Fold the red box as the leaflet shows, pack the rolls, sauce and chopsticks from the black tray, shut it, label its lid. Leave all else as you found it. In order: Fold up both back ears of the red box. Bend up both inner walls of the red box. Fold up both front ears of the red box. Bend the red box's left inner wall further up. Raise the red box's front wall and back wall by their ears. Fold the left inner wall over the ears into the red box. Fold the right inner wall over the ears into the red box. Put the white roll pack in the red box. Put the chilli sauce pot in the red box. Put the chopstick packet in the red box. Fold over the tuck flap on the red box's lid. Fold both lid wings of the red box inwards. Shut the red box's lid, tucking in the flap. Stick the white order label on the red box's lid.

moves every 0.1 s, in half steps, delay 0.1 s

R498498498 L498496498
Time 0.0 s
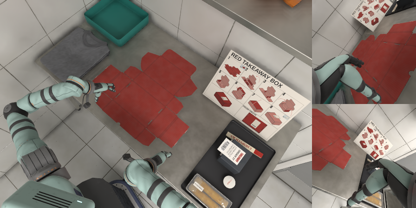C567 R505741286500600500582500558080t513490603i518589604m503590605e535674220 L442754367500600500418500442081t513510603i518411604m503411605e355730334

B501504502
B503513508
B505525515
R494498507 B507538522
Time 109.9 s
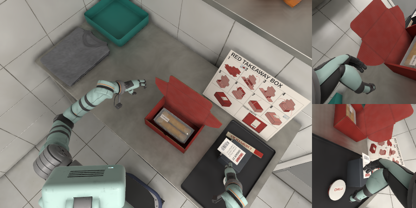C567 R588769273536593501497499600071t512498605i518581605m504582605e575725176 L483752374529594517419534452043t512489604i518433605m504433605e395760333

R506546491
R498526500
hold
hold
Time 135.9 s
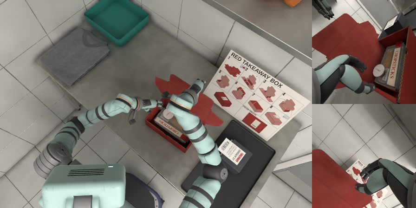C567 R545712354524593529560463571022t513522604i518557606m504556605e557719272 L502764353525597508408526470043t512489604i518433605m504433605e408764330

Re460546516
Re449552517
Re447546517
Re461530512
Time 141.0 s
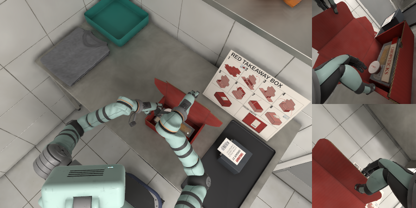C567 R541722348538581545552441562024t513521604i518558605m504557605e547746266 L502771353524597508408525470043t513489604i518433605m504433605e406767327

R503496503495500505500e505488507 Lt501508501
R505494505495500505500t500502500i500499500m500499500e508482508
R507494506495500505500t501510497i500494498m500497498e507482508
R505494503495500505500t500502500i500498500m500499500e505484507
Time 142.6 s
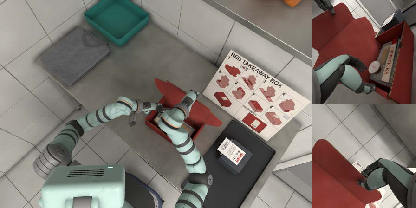C567 R542721349534585541555447565000t513535603i517545604m503547604e548743268 L502771353524597508408526471043t512489604i518433605m504433605e406767327

Rt503520490i500486493m501492496
R497498493503500497500t503519491m501492497 Lt502509501
R492504488508500493500
R488512481515502489500i502486494
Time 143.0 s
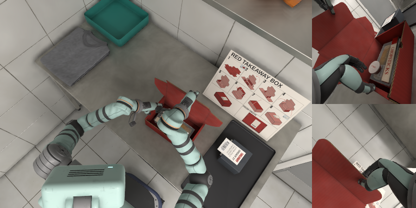C567 R541721348536583542554445564000t513536602i515545604m504546604e548743268 L502771353524597508408525470043t513489605i518433605m504433605e406767327

R483520474520502484500 Lt502509500
R481528473523500480500
R485534476523500478500
R488540479525500479500e527516461
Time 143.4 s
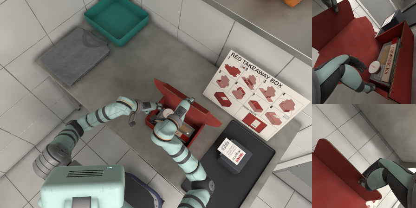C567 R538724344545573552547431555000t512536602i514545604m504546604e551748262 L502771353524597508408526471043t512488605i518433605m504433605e406767327

R489546483525500481500e527512463 Lt502510499
R492548488523500480500
R497548493523500480500
R501548496525500481500t503521490
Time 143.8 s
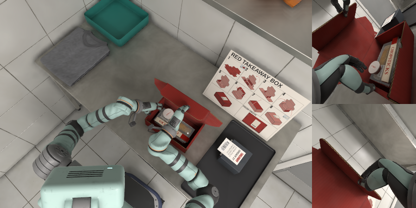C567 R535733340556551566533414539000t513534603i514544604m504546604e556751254 L502771353524597508408526471043t512489604i518433605m504433605e406767327

R502548500525500479500
R507546506523500478500t503523488
R510546510520500482500e501504496 Lt503509500
R512544513515500489500
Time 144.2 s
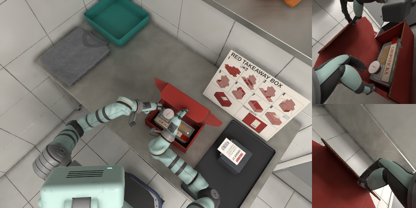C567 R535741341563527573517404520001t513533603i514546604m504548605e557754251 L502771352524597508408526471043t512489604i518433605m504433605e406767327

R513538515505500495500 Lt503509501
R513530513i503483492 Lt503509501
Rt502523489m500487495
Lt503509500
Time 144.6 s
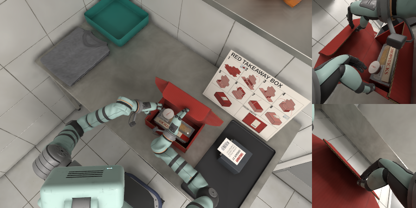C567 R537746344564518575511402514006t513532604i513549605m504552606e556754251 L502771352524597508408526471043t512488604i518433605m504433605e406767327

hold
Lt503509500
hold
hold
R501498496492498507500t503521490i503483493m500488495
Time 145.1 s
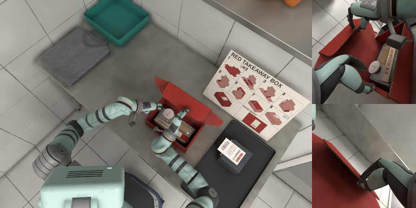C567 R537746344564518575512402514007t513531604i513549605m504552606e556754251 L502771353524597508408526471043t513488604i518433605m504433605e406767327

R498490491490498510500t501509496i503492497m500495497
R494482489487500512500t500494500i503504500m500504499
R493476486485500513500t500488501i503510501m500507500
R489470485485500513500t499487501i502511500m500508500
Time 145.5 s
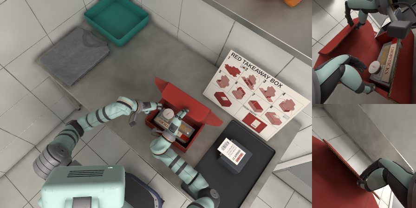C567 R536744342562526574517404520010t513530604i516551605m503553605e557754250 L502771353524597508408525471043t513489604i518433605m504433605e406767327

R487468483482500515500t500492500i502508499m500504500e502496502
R487466477482500517500t500497500i502505500e500498500
R490466469484498519500i502501500 L498504498t501502501i500502500m500503500
R497474458491496525500i500498500 L498486498t500493501i500505500m500505500
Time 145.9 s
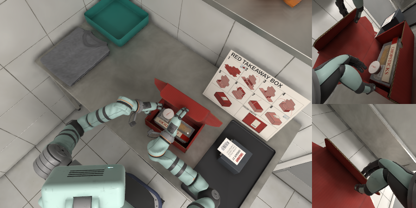C567 R534738338558541570526409531028t513520604i518561605m503559605e557754250 L502771353524597508408526471043t513489604i518433605m504433605e406767327

R507484450496494530500 L498466502498498498500t500491500m500505500
R521494451499494531500i499498500 L495452513490490492500t499495500i500504500m500505500
R530504455501492531500m500499500e521512449 L491452525483482486500t499495499i500504500m500505500
R541512464499492533500e531504443 L487458530482480482500t500497500i500504500
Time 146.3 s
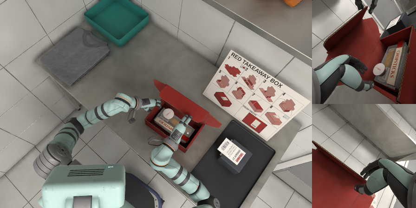C567 R535735329545555570543418537027t513519605i518559605m503559605e557759243 L502766354526596505410527467032t513482605i518438605m504438605e407765330

R548518469499494533500m500498500e532498437 L487464532480478481500i500501500m500501500
R551520472499494531500 L486466534478476481500t501490498i499506499m500503499
R551522474499492531500 L486470534478476481500t500498500i500501500m500501500
R554518477499492533500 L486470534479476483500t500491498i500506499m500504499
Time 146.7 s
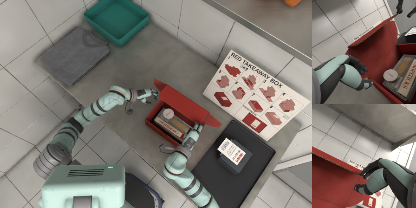C567 R544739322526564572559431541027t513519605i517559605m503559605e564758229 L499757361540592495421532448023t513478604i518442605m504442605e405765330

R555514481499492533500m500501500e534472438 L489470532479476483500t499504501i500499501m500499501e507506495
R554506487499494531500e534464446 L487470532478478481500e510506494
R557500494499494531500e533460454 L487470532478478481500
R557494500499492531500e531456462 L487470532480476481500
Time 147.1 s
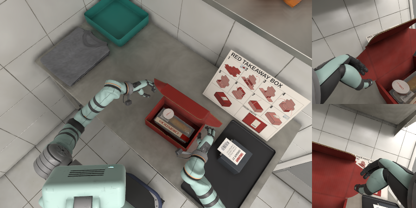C567 R557743318502569573573449546027t513519605i517559605m503559605e572753215 L497750370555583487438530428022t512478604i518443605m504443606e406765329

R558490505499492533500e527454469 L485470531480476481500
R560486507499492533500e526452475 L487468532478476481500
R559486509499492531500e523454480 L489470532478478481500
R561488513499494531500e519458490 L494474538479478483500
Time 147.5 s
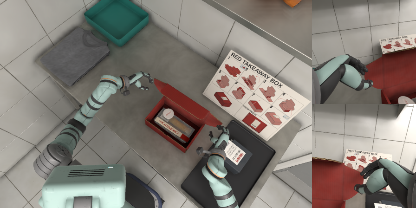C567 R569741320481567572580469551027t513519605i517559605m503559605e578742208 L495743377569571485456524413024t512479605i518443606m504442606e408765329

R557492519500494529500 L501478541481478484500
R539502527500496518500 L519496537486484489500
R520512531500498508500 L532510530
R505508522 L523510515
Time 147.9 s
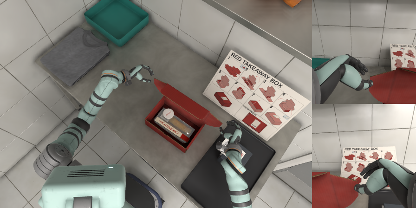C567 R580741325466562570582483554027t513519605i517559605m503559605e581735208 L497741385577562486470516406024t512479605i518443606m504442606e413764330

hold
hold
L497496497
hold
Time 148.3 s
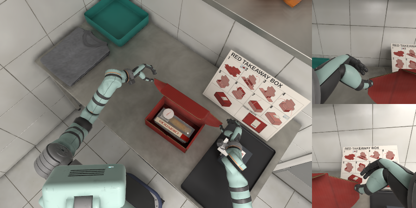C567 R580742327466562571582484554027t513519605i517559605m503559605e581736210 L500742387577562486470516406024t512479605i518443606m504442606e415764331

hold
hold
R498498500 L498498500
hold
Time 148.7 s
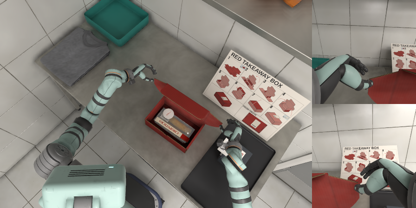C567 R580742327466562571582483554027t513519605i517559605m503559605e581736210 L500742387577562487470517406024t512479605i518443606m504442606e415764331

hold
R485508505 L506508493
R475518513t500503500i500498500m500497500 L518520485t500496500i500504500m500504500
R476520515500502500500t500505500i500496500m500495500 L519522486t501495499i500503499m500502499
R482516515t500505500i500496500m500495500 L519516490t502485496i500510497m500505498
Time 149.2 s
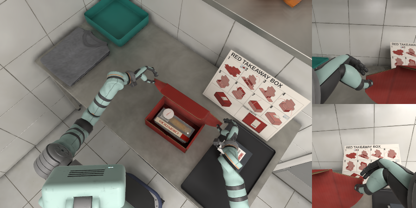C567 R577745329466562571582484554024t513521605i517558605m503557605e580739212 L502745385577562487470517406020t512477605i518445606m504444606e416765329

R490508508t500504500i500496500m500496500 Lt500498500i500502500m500501500
Rt500503499i500498500m500499500 L500498498500502498500t501490497i500507498m500505499
Rt501513496i500492498m500495498 L498496498t502482492i499512495m500508497
Rt500503500i500496500m500497500 L498498498500500500500t502478490i499515494m500509496
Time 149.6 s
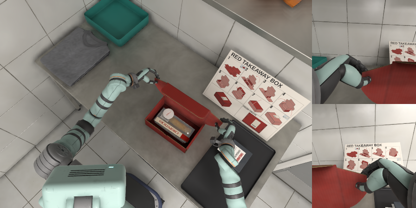C567 R575747330467562571583484554014t513526604i517554605m503553605e578742215 L504747385577562486470517406005t514468602i518452604m504448604e417766328

Rt500501501m500496500 Li499512495
Rt499498502i500499501m500497501 Lt503482491i500514494m500505498
Rt500502500i500497500m500495500 Lt503481491i500516493m500507498
Rt500504500i500496500m500495500 Lt503481490m500508497
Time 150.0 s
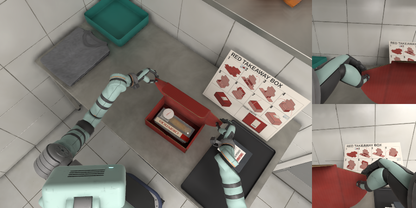C567 R575747330467562571583484554007t513530604i517549605m503549605e578742215 L504747384577562486470517406000t514463601i519454603m504451603e417767328

Rt500504500i500496500m500494500 Lt502480490i497517492m500509497
Rt500502500i500496500m500500499 Lt503479489
Rt500499500i500495500m500500499
Rt501511496i500494497m500494497
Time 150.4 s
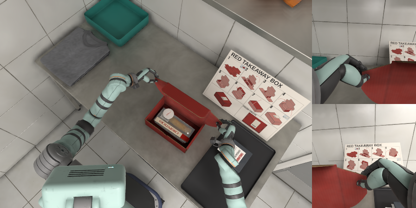C567 R575747330467562571583484554002t513532605i517545606m503546606e578742215 L504747384577562486470517406000t514463602i518454604m503452604e417766328

Rt502523490i499487493m501490496
Rt504531483i498482489m501488494
hold
hold
Rt504528485m501488494
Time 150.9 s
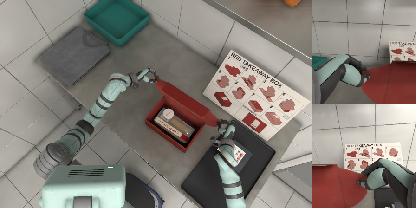C567 R575747330466562571583484554000t513534604i518544605m503545605e578742215 L504747384577562486470517406000t514463602i518454604m503452604e417766328

R497496497 L498498498
R490496488 L493498486
R480496479 L485498474
R470496477 L485498464
R464498478 L491498459
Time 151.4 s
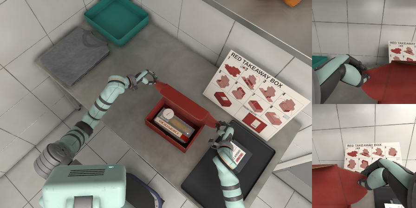C567 R573747328467562571583484553000t512535604i518543605m503545606e578742213 L502747381577562487470517406000t513463602i518454604m503452604e416768326

R456498484 L497498456i498518491m501509496
R453496492 L504498454
R458498497 L509500461t503480489m501505497
R467500499t501522489i498485493m501495497 L508500473t500484492i499514494m500502499
